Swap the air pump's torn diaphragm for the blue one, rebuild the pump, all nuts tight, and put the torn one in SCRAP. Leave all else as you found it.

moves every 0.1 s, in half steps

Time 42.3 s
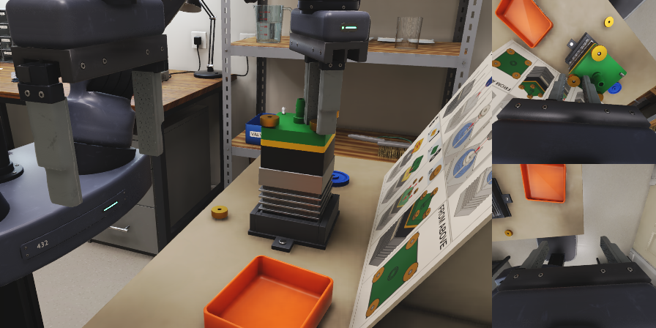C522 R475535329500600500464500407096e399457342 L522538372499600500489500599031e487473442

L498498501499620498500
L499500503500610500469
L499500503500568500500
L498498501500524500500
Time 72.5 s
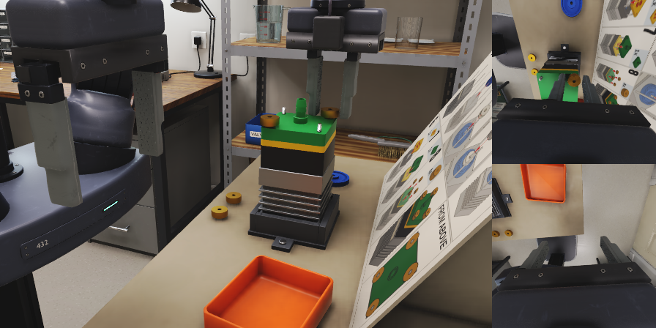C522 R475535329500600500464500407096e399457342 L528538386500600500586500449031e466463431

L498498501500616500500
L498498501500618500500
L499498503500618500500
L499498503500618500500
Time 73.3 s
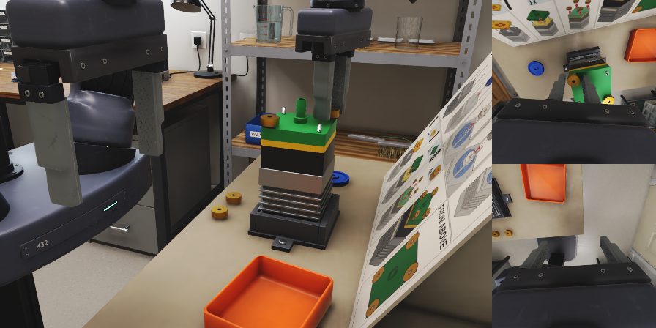C522 R475535329500600500464500407096e399457342 L528538386500600500439500421031e474464440

L499498503500616500500
L498498501500618500500
L498498501500618500500
L499500503500618500500
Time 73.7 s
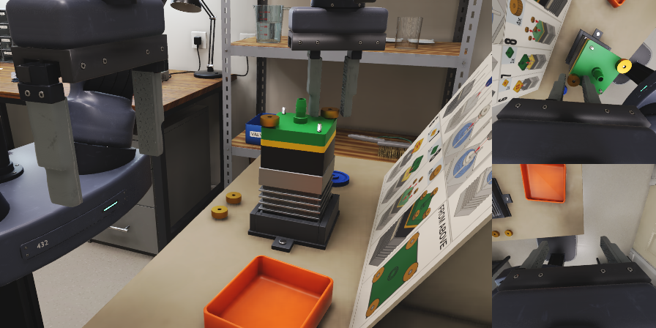C522 R475535329500600500464500407096e399457342 L528538386500600500400500509031e478465445

L499500503500616500500
L498500501500618500500
L498498501500616500500
L498498501500616500500
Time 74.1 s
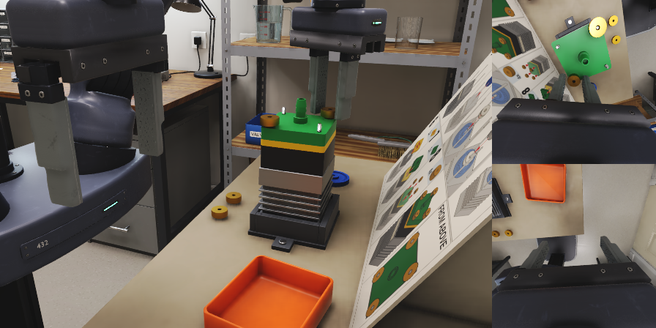C522 R475535329500600500464500407096e399457342 L528538386500600501445499583031e481467448

L498498501500618500500
L498500501500618500500
L499500503498618501500
L499498503498612501469
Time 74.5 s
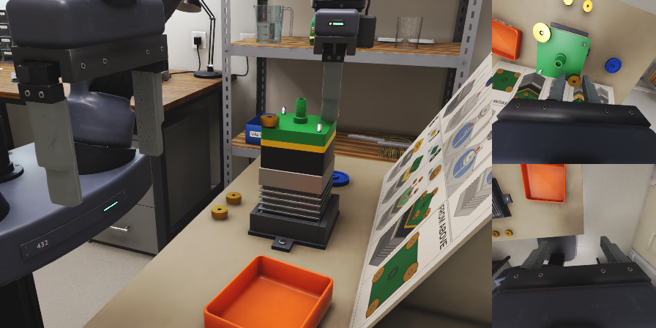C522 R475535329500600500464500407096e399457342 L528538386499600500530500595031e485469451

L499498503500568500500e505502502
hold
hold
L498498501499500498500
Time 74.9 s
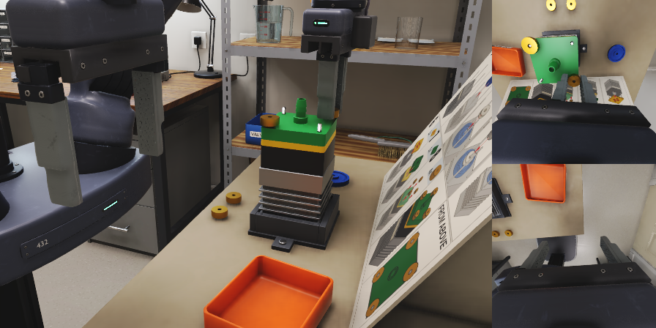C522 R475535329500600500464500407096e399457342 L528538386500600500548500587022e486470451

hold
L498498501500492500500
L498498501500450500500
L498498501500406500500
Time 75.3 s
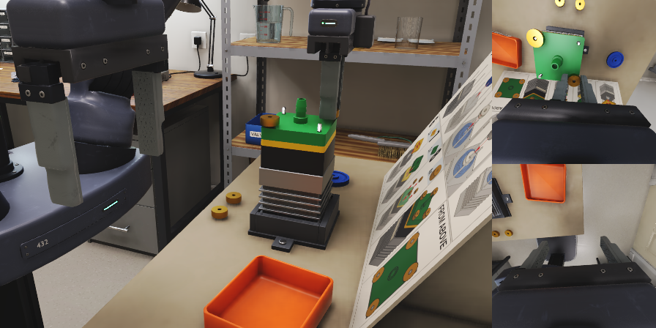C522 R475535329500600500464500407096e399457342 L528538386500600500525500597022e485469451

L498498501500386500500
L498498501500380500500
L498498501500382500500
L498498501500382500500
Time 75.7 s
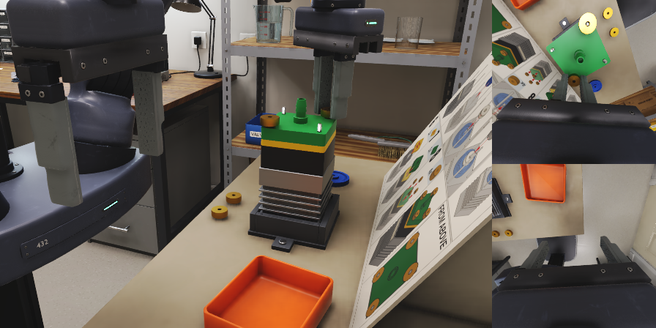C522 R475535329500600500464500407096e399457342 L528538386500600500440500580021e482467448

L498498501500382500500
L498498501500380500500
L498498501500384500500
L498498501500382500500
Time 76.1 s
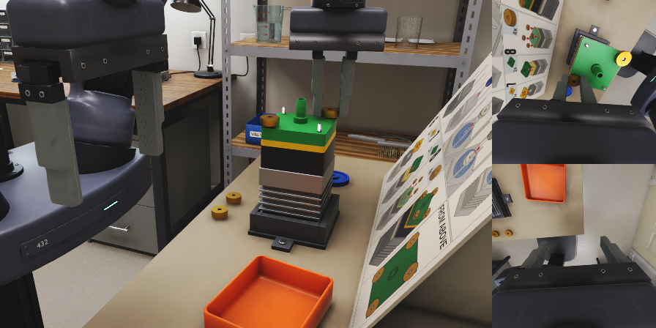C522 R475535329500600500464500407096e399457342 L528538386500600500400500502021e478465445

L498498501500382500500
L498498501500384500500
L498498501500384500500
L498498501500382500500
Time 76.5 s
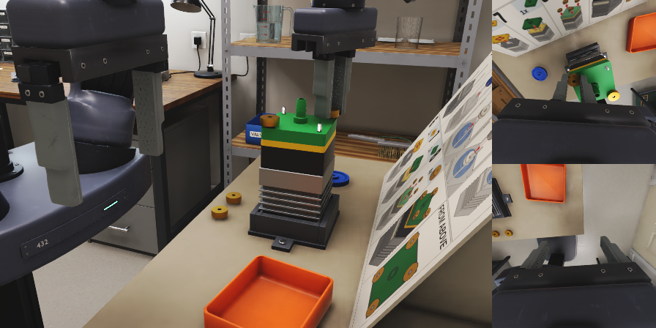C522 R475535329500600500464500407096e399457342 L528538386500600500435500424021e474464441

L498498501500380500500
L498498501500382500500
L498498501500384500500
L498498501500382500500e477500472
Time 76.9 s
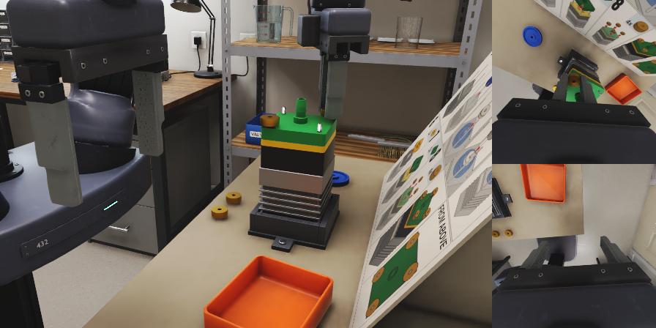C522 R475535329500600500464500407096e399457342 L528538386500600500520500402021e471463437

L498498501500382500500
L498498501500384500500
L498498501500382500500
L498498501500382500500
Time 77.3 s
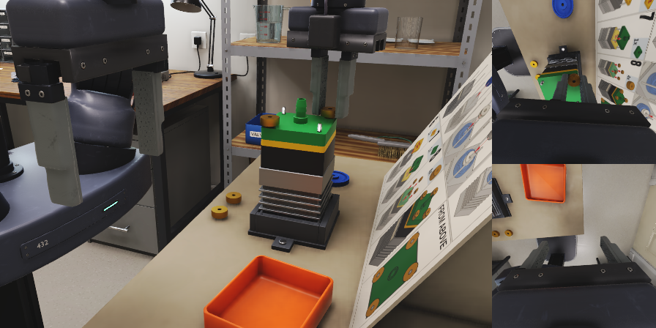C522 R475535329500600500464500407096e399457342 L528538386500600500589500454021e466463431

L498498501500380500500
L498498501500390500510
L498498501500432500500
L498498501500478500500
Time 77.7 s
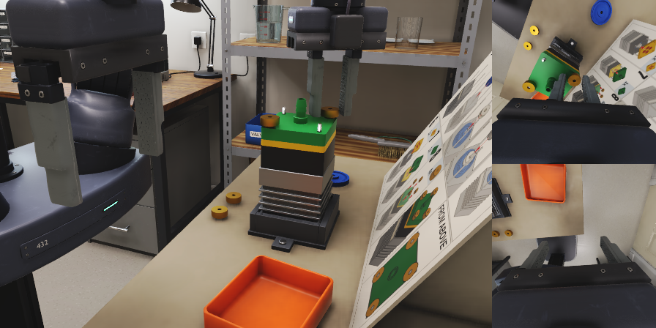C522 R475535329500600500464500407096e399457342 L528538386500600500599500515030e463464427

hold
hold
hold
L499500503500550500500
L499500503500600500500
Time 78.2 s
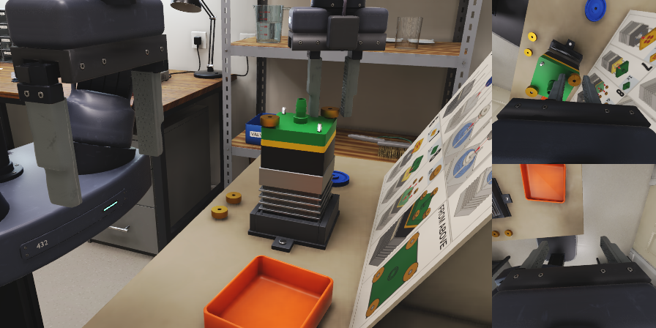C522 R475535329500600500464500407096e399457342 L528538386500600500600500490031e463464427

L499498503499616498500
L499498503499616498500
L499498503500618500500
L499498503500620500500
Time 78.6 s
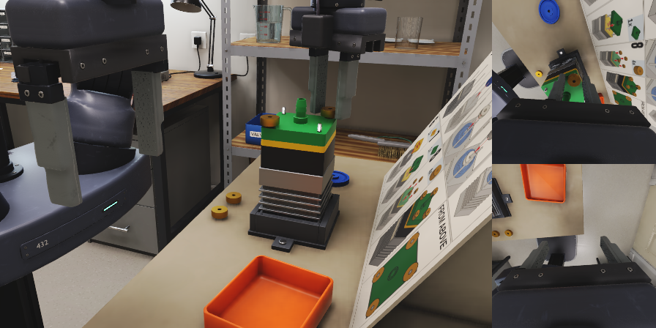C522 R475535329500600500464500407096e399457342 L528538386500600500564500423031e468463434

L498498501500618500500
L498498501500618500500
L498498501500618500500
L499500503500616500500
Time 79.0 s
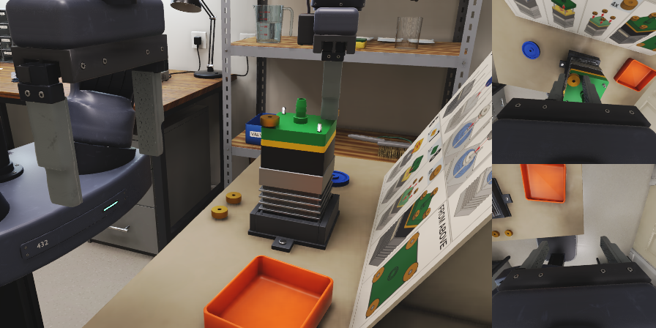C522 R475535329500600500464500407096e399457342 L528538386500600500469500405031e472463439

L499500503500616500500
L498498501500618500500
L498498501500616500500
L499498503500618500500e513504512
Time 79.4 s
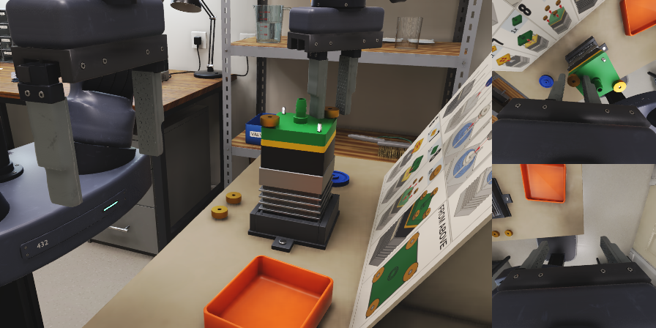C522 R475535329500600500464500407096e399457342 L528538386500600500407500464031e476465443

L499498503499620498500
L498500501499620498500
L498500501500616500500
L498500501500616500500
